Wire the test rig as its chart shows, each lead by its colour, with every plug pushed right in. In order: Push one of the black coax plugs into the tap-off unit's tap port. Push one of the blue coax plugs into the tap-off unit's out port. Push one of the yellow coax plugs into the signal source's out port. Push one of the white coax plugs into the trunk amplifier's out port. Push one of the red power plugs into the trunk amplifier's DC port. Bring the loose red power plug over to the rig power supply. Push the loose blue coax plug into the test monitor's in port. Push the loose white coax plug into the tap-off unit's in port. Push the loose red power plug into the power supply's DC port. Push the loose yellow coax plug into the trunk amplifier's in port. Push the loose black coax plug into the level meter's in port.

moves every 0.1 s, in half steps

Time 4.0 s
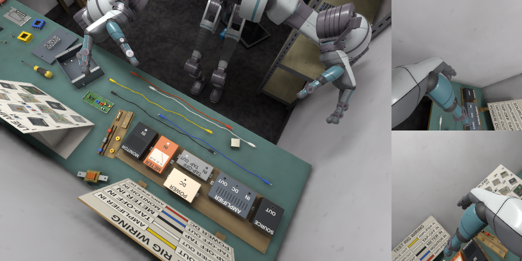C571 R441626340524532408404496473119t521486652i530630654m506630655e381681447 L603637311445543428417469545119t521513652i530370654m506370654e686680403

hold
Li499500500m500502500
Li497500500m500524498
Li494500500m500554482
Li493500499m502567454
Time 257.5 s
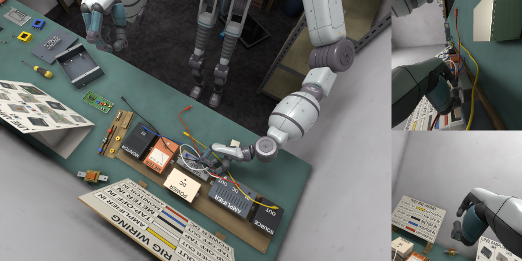C571 R450608336504573432463438431005t524540633i526577635m509554593e429677454 L516702272439549438575508434000t523456632i528430635m509446587e637652370

L497488496
L499486497t502493498i501507497m500500498
L498486499t502492497i501508497m500500498
Lm500500498
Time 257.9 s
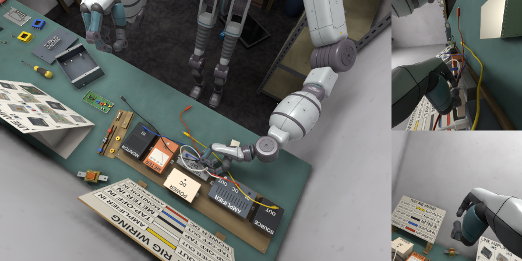C571 R450608336504573432463438431005t524540633i526577635m509554593e429677454 L516700271439549437575508434000t524456633i527431635m509446585e638651370

Lm500500497
Lt501493497i501507496m500500497
Lm500500497
Lm500499497
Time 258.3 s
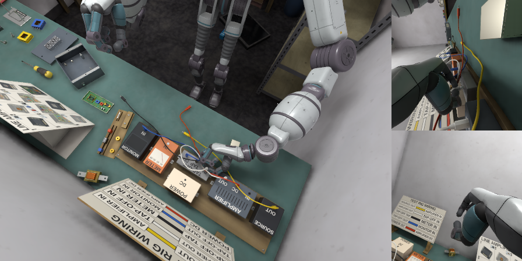C571 R450608336504573432463438431005t524540633i526577635m509554593e429677454 L516700271439549438575508434000t523456633i527431636m509445581e638651370

hold
Li501507497m500499498
L500504500t501494498i501506497
L500508500
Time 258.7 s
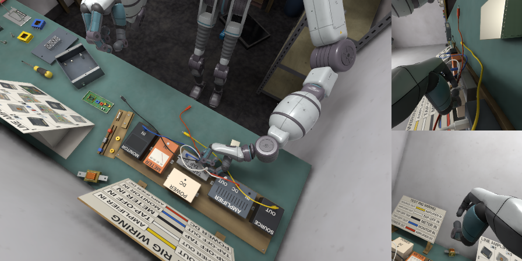C571 R450608336504573432463438431005t524540633i526577635m509554593e429677454 L516700272439549438575508434000t523456633i527431636m509444579e638651370

L500510500t501495498
L500510500i501505497
L501510503
L503508504t502494498i501506497
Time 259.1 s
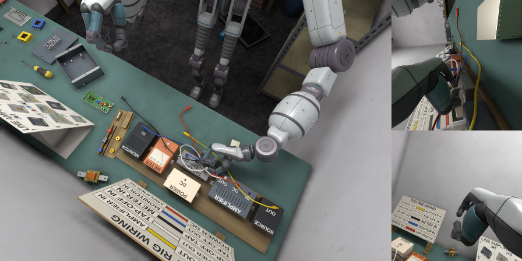C571 R450608336504573432463438431005t524540633i526577635m509554593e429677454 L516701272439549437575509434000t523456633i527431636m509444579e637651370

L503508504t502493497i501507496
L503506504t502492497i501508496
L503506506i502509496
Lt503490496i502510495
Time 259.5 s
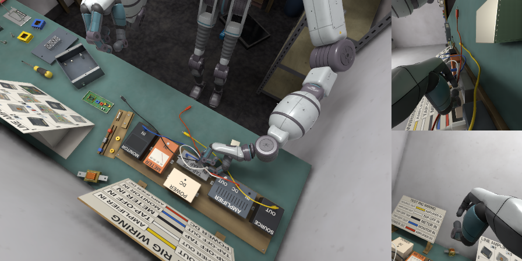C571 R450608336504573432463438431005t524540633i526577635m509554593e429677454 L516702272439549437575509434000t522456633i527431636m509444579e638652371

L504504505
hold
hold
L501506503
hold
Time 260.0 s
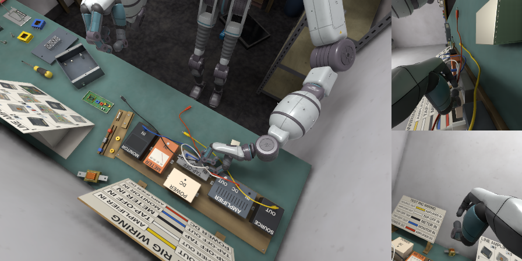C571 R450608336504573432463438431005t524540633i526577635m509554593e429677454 L517702273439549437575508434000t522456633i527431636m509444579e639652371

Lt503487494i502513493
L503510504t504484492i503515491
L503514504
L501518503i503516490
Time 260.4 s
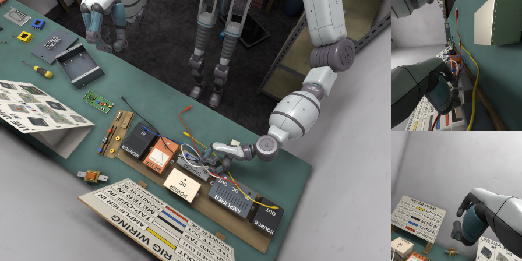C571 R450608336504573432463438431005t524540633i526577635m509554593e429677454 L517702273439548437575508434000t522455633i528431636m509444579e638652371

L501518503
L503520504
L504522502
L504524502e500502500
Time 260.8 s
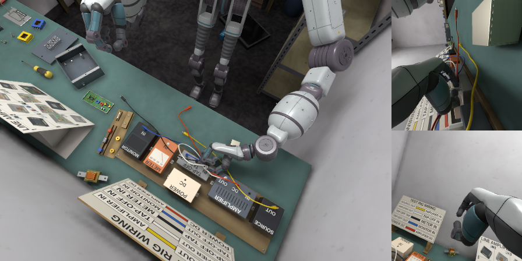C571 R450608337504573432463438431005t524540633i526577635m509554593e429677454 L516703273439548437575509434000t520455633i530431636m509444579e638653372

L504526500
hold
L504522502
L504518502
L504516502
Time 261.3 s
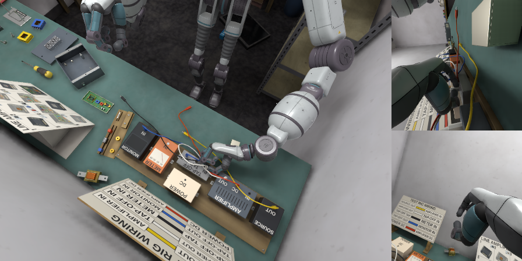C571 R450608337504573432463438431005t524540633i526577635m509554593e429677454 L516703273439549437575509434000t520455633i530431636m509444579e638652371

hold
hold
hold
hold
L506510501
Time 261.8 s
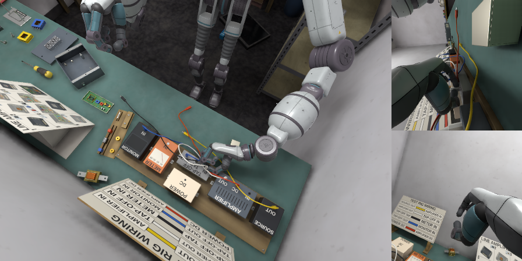C571 R450608336504573432463438431005t524540633i526577635m509554593e429677454 L516703273439549437575509434000t520455633i530431636m509444579e638652371

L506506501t506487494i500514492
Lt505489495i499512493
L506508501t505490495i498511493
Lt504491495i496510494
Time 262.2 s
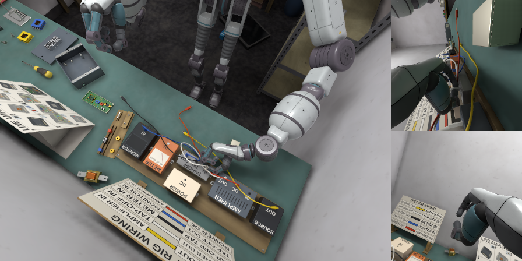C571 R450608336504573432463438431005t524540633i526577635m509554593e429677454 L517703273439549438575509434000t520455633i529430637m509444579e639652371

Lt505491496
Li501510495
Lt504492497
Li502509495
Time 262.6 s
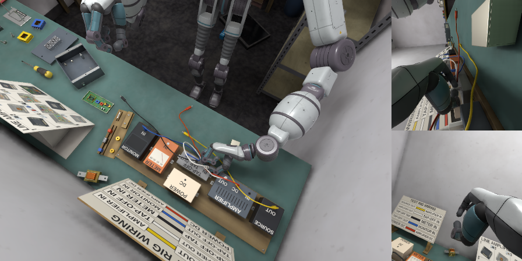C571 R450608336504573432464438431005t524540633i526577635m509554593e429677454 L517703273439549437575509434000t521455633i527430637m509444579e639652371

Lt504492497
L502506501t504495498i501505497m500501503
L502504501t503502499i499498498m500500507
L500502500t503506501i499492499m500501513
L500498500t502507501i499492499
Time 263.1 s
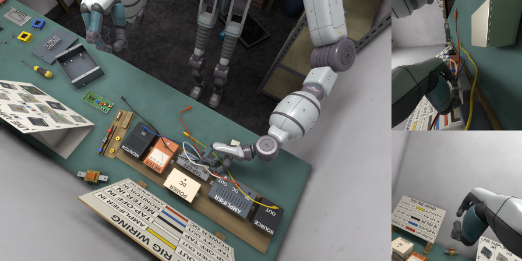C571 R450608336504573432463438431005t524540633i526577635m509554593e429677454 L517703273439549438575509434000t524457633i527428635m509445586e639652371

L497486496t501505501i499492500
L495480493t500502500
L492480489
L491488491m500500501
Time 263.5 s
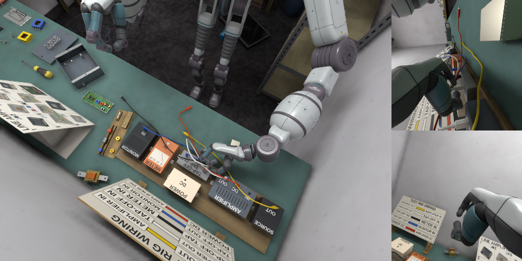C571 R450608336504573432464438431005t524540633i526577635m509554593e429677454 L516699272439549437575508434008t524462634i526420635m509446592e639650370

L494494494
hold
Lm499500500
Li500501500
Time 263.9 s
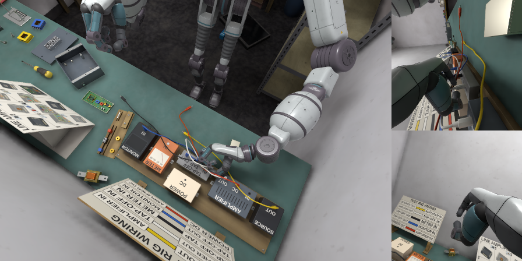C571 R450608336504573432464438431005t524540633i526577635m509554593e429677454 L516699271439549438574508434008t524462634i526421635m508446593e638650369

hold
Lt500497499i500503500
L500500500t500495500i500504501
Li500504501
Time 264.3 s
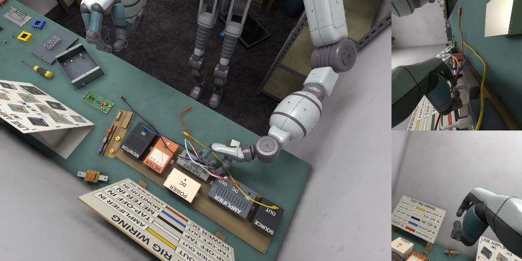C571 R450608336504573432463438431005t524540633i526577635m509554593e429677454 L515698271439549438574509434003t524458633i526424636m508446593e638650369

Lt500497500i501505500
Lt500497500i501506500
Li501506500
Lt500501499i500501499
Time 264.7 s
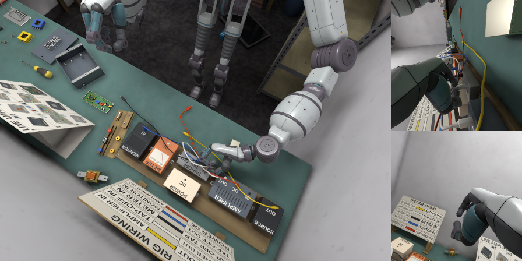C571 R450608336504573432463438431005t524540633i526577635m509554593e429677454 L515698271439549438575509434000t524456634i527429637m508446593e638650369

Lt501494497i501507496m501500498
Lt502488494i502512493m501501496
Lt502484493i503515492
Lm500500496
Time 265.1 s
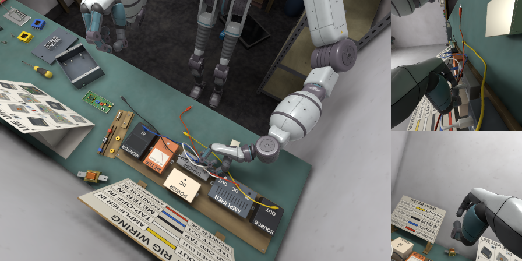C571 R450608336504573432463438431005t524540633i526577635m509554593e429677454 L515698271439549437575509434000t524454632i528431635m509447589e638650369

Lm500500496
Lm500500496
Li501514493m500500496
Lm500500496
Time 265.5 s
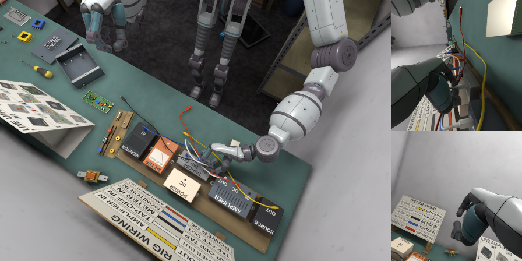C571 R450608336504573432463438431005t524540633i526577635m509554593e429677454 L515698271439549438575509434000t524453632i527431634m509446584e638650369

hold
Lt503487493m500500496
L501506498
L501510498
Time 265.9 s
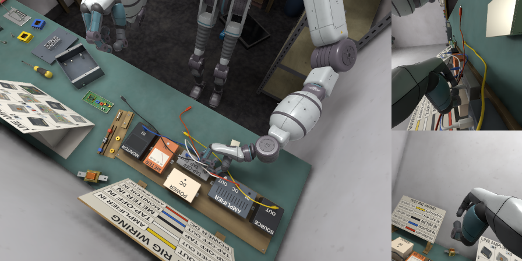C571 R450608336504573432463438431005t524540633i526577635m509554593e429677454 L515698271439549438575509434000t524453632i527431635m509446580e638650369

L503516499m500498499
L503520499
L503524499
L501526498
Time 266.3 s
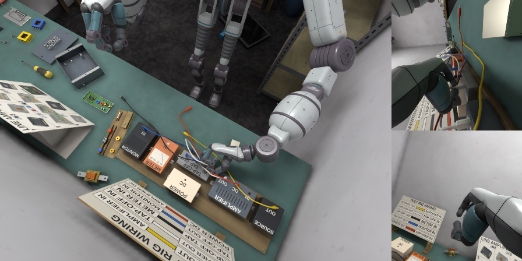C571 R450608337504573432463438431005t524540633i526577635m509554593e429677454 L515700271439549438575509434000t523453632i527431635m509444579e637651370

L501526498
L501526498e496504500
L503528499
hold
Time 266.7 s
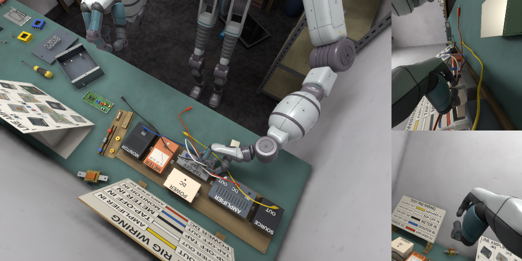C571 R450608337504573432463438431005t524540633i526577635m509554593e429677454 L515700271439549437575509434000t521453631i527430635m509444579e637651369

L503522499
L503514499
L503510499
hold
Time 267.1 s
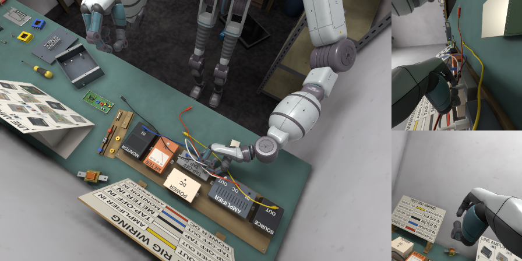C571 R450608336504573432463438431005t524540633i526577635m509554593e429677454 L515700271439549438575509434000t522453631i527431635m509444579e637650369

hold
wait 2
Lt504487494
L503512499t503492497i502509495m500501503
Lt502501500i500499499m500502509
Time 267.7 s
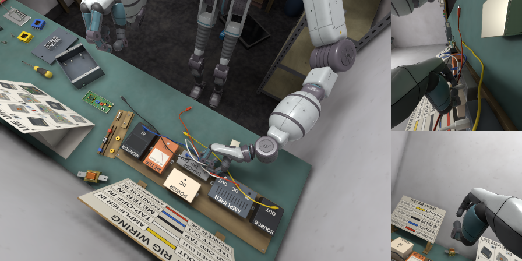C571 R450608336504573432463438431005t524540633i526577635m509554593e429677454 L515700271439549438575509434000t522453632i527430635m509445581e637650369

Lt502507501i499494500m500501509
Lt502507501i499493500m500500508
Lt502507502i499494501m500500507
Lt501503501
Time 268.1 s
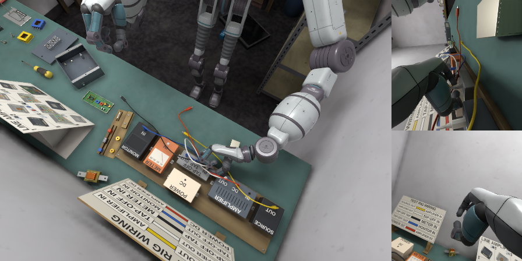C571 R450608336504573432464438431005t524540633i526577635m509554593e429677454 L516701271439549438575509434005t524461633i526423635m509446591e637651370

Lt500501501m499500504
Lt500499500m499499502
L497500501
L501498503
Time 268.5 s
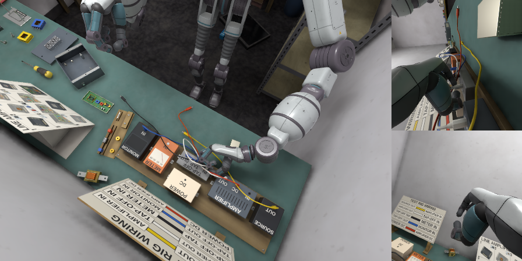C571 R450608336504573432464438431005t524540633i526577635m509554593e429677454 L516701271439549438575509434006t524460633i526422635m508446593e637651370

L505496507m500499501
L513492514
L524486524
L531478532i500501500m500500499
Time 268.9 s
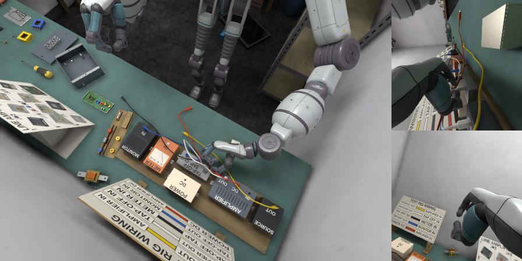C571 R450608336504573432463438431005t524540633i526577635m509554593e429677454 L519698274439549437575508434006t524460633i526422636m508445594e641650371

L533470540504500497500e556466514
L528464545506502494500i500502500
L517464545511502488500
L501472546517504482500
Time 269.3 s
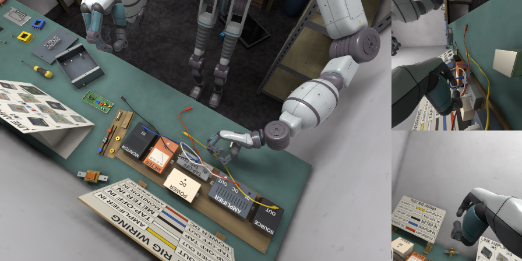C571 R450608336504573432464438431005t524540633i526577635m509554593e429677454 L524692284442556440575507434005t524460633i526423636m508445593e652642373

L485476542521504477500
L475482543527504476500
L469486542528504472500
L469484540529504470500e467456451
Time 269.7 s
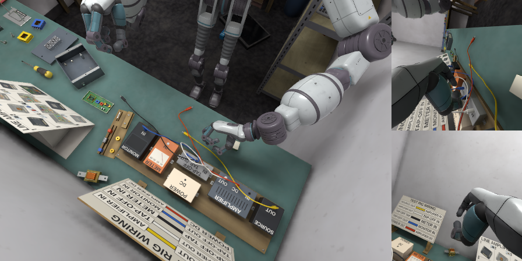C571 R450608336504573432463438431005t524540633i526577635m509554593e429677454 L519689293453574453575505434005t524460633i526423636m508445593e652631366

L469484540528504469500e460460452
L469486542529506470500e454470455
L466488543528506472500
L467488541529504470500
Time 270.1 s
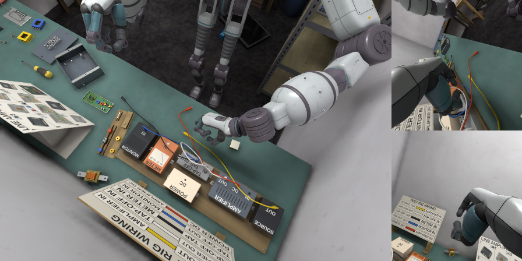C571 R450608336504573432463438431005t524540633i526577635m509554593e429677454 L514687302468590470573503432005t524460633i526423636m508445593e643625357

L467488541528504469500
L468486539528504469500
L467494541527504471500
L466498543528504472500
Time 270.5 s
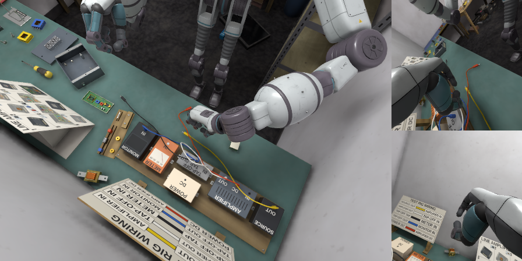C571 R450608336504573432463438431005t524540633i526577635m509554593e429677454 L509685310485598486572501431005t524460633i526423636m508445593e631622349

L465512545529504470500e423496470
L464524547528504469500e419500473
L463538548528504469500e414510479
L462548550527504471500e412520487
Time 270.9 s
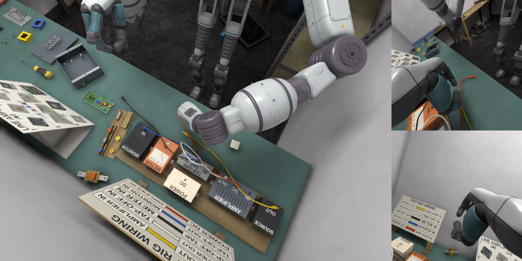C571 R450608336504573432463438431005t524540633i526577635m509554593e429677454 L502690321508599508570501429005t524460633i526423636m508445593e614623344

L460552549527504471500
L461554552527504471500
L460556554527502471500
L462554550525502470500
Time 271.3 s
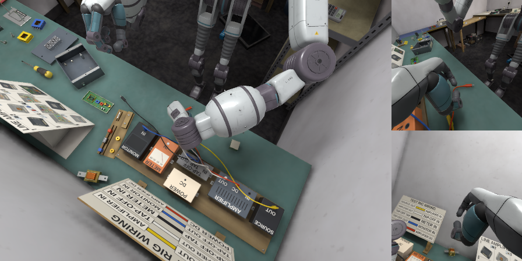C571 R450608336504573432463438431005t524540633i526577635m509554593e429677454 L495701332527593526569500427005t524460633i526423636m508445593e595629343

L467550546523504474500
L472542540520504479500
L481530528513502484500
L488518518507500490500e464506504
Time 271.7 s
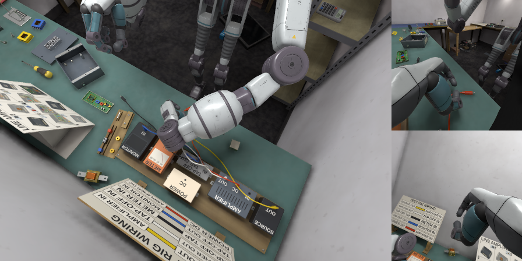C571 R450608336504573432463438431005t524540633i526577635m509554593e429677454 L490708340541584537567500426005t524460633i526423636m508445593e579635345

L496508507
L499504502
L500500500500500500500
hold
hold
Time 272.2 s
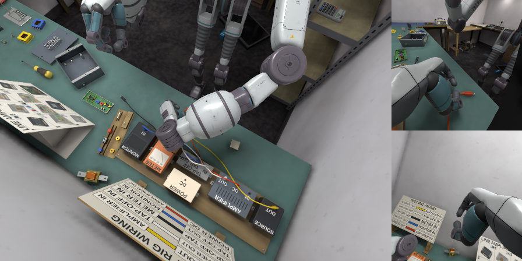C571 R450608336504573432463438431005t524540633i526577635m509554593e429677454 L490709341542583537567500426005t524460633i526423636m508445593e577634345

L505504503500502500500
L511510508500506500500
L522518518500510500500
L530526525500514500500
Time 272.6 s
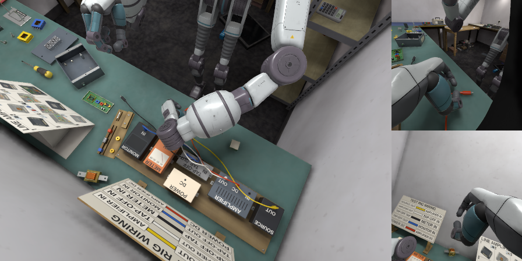C571 R450608336504573432463438431005t524540633i526577635m509554593e429677454 L492710342543583536564500424005t524460633i526423636m508445593e579635346

L532532526500514500500
L525534520502512501500
L517526511
L507518504
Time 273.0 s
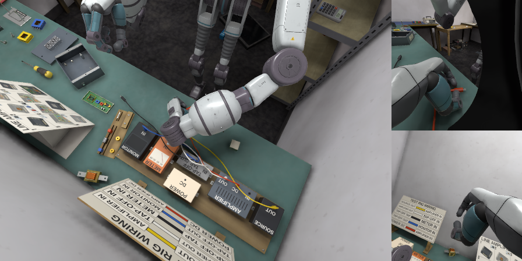C571 R450608336504573432463438431005t524540633i526577635m509554593e429677454 L497717347545583533558501419005t524460633i526423636m508445593e581639347

L502510501
hold
hold
hold
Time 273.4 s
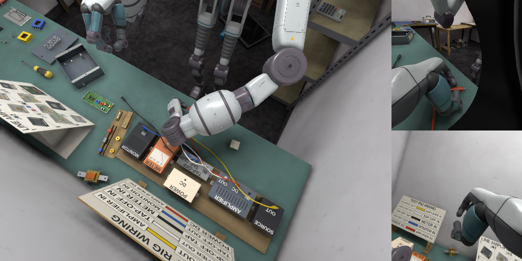C571 R450608336504573432463438431005t524540633i526577635m509554593e429677454 L497717346545583533558500419005t525460633i526424635m508445593e581639348

Lt498501501
Lt498500501i500502500
Lt499497501i501505500
L502508501501500498500t499496501
Li501505500
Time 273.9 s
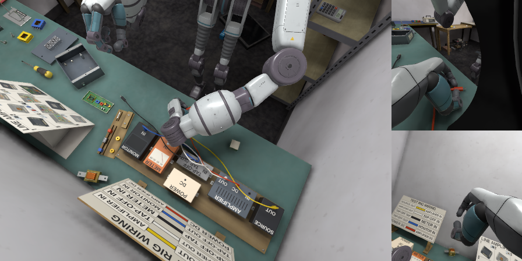C571 R450608336504573432463438431005t524540633i526577635m509554593e429677454 L498717346546583532558500419001t526458633i527428636m508445593e581639347

Li500505500
Lt499500500i500502499
Lt499496498i501505497m500500497
Lt499492497i501507496m500501496
Lt499492497i501508496
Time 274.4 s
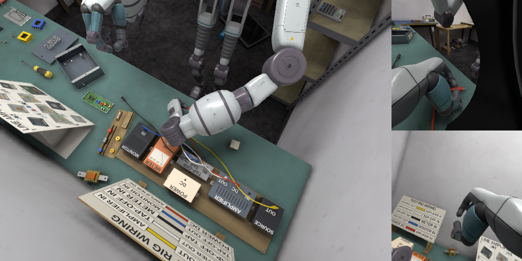C571 R450608336504573432463438431005t524540633i526577635m509554593e429677454 L498717346546583532558500419000t526458632i527430635m508446591e580639347

Lt499491497m500500496
Lm500500496
Lm501500496
Lm501500496
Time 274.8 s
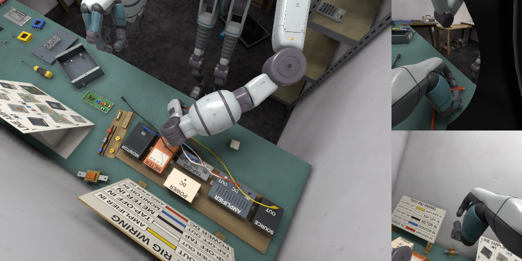C571 R450608336504573432463438431005t524540633i526577635m509554593e429677454 L498717346546583532558500419000t526457632i527431635m508446586e580639347

hold
L501502503499500502500t500489495i502510495m500500496
L501494503t500488495m500500496
L502480501495498504500i502511495e521484491
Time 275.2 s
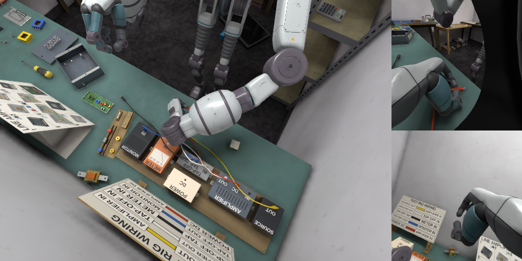C571 R450608336504573432463438431005t524540633i526577635m509554593e429677454 L498717347545583532558500418000t525457632i527431635m509446581e581639347

L503460495492496507500t500490496i502509496m500499498e535474485
L505442487487496511500t500491496m500498498e552464483
L509434482483496516500t500492497i501507496
L511422472476494519500t500495498i500505498
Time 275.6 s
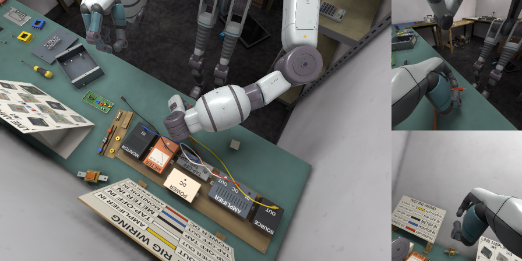C571 R450608336504573432463438431005t524540633i526577635m509554593e429677454 L498707344539589525560496420000t524457633i528431635m509444578e591632344

L513418462473492522500t501494497i501505497
L516420461473492522500
L517420459473492522500e578452494
L515424456472492523500i500504498e574452497
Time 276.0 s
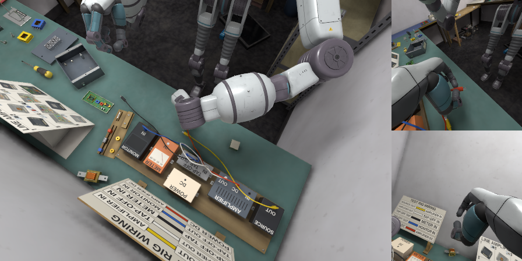C571 R450608336504573432464438431005t524540633i526577635m509554593e429677454 L501691336524597508565490425000t525457633i528431635m509444578e607623342

L513434450472492523500
L513446446472492523500
L511456440470492523500
L511462436470492523500
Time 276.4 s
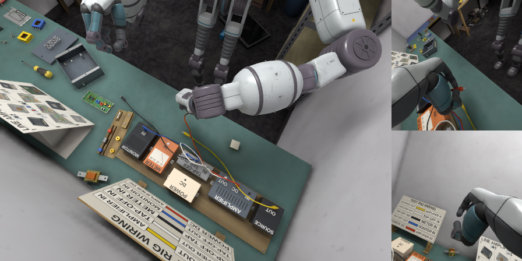C571 R450608336504573432464438431005t524540633i526577635m509554593e429677454 L502679324508599488571486431000t525457633i527431635m509444578e620616343

L510468435470492523500i501505497
L509470432472492523500i501505498
L509472432470494523500t501492497i501506497e545488513
L510474430470492523500t501491496i501507497e544488515
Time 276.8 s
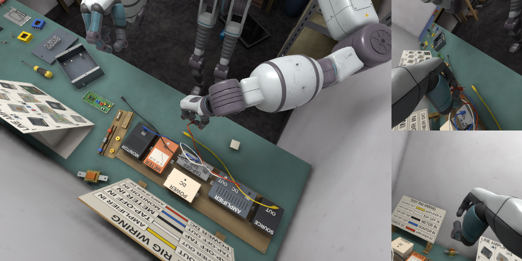C571 R450608336504573432463438431005t524540633i526577635m509554593e429677454 L504672309494595468577484438000t525457633i527431635m509444578e629614346

L509474432470492523500t502490495i502509495
L505478430470492523500t502489495i502510495
L505488428471494521500t502488494i502511494
L498502422473494522500
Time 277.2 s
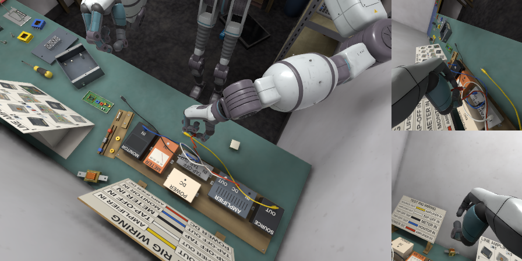C571 R450608336504573432463438431005t524540633i526577635m509554593e429677454 L504668294483584449582484446000t525456633i527431635m509444578e636614349

L495512416475494521500
L490528413477494517500
L486532411477494517500e484526500
L482540418478494516500
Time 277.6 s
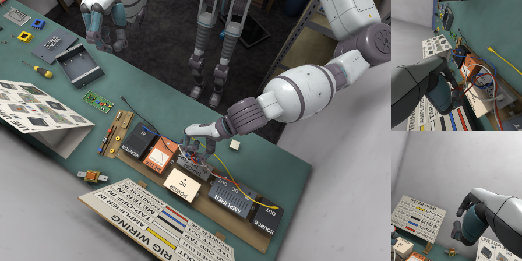C571 R450608336504573432463438431005t524540633i526577635m509554593e429677454 L502671276475572436586487451000t525456633i527431635m509444578e635619350

L481544429482496513500
L482544445485496510500
L483542459489496508500t501487494i503512493
L487534473493498505500
